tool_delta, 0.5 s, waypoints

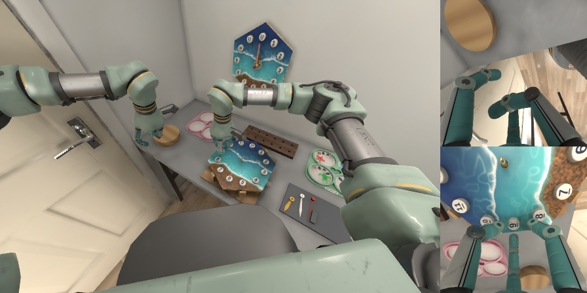R 9 471 400, 0 100 0, -95 0 -32, 22, tips 0 -18 149, 17 10 148, -17 10 148. L -248 407 383, -18 98 7, 91 19 -36, 46, tips 0 -29 102, 28 -16 147, -28 -16 147. Base. Camera 558, 0 76 65, 100 0 0

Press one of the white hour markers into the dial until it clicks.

R500500500500500500485t500510498i495497500m505496500 L500500500t500500500i500500500m500499500 B500500500
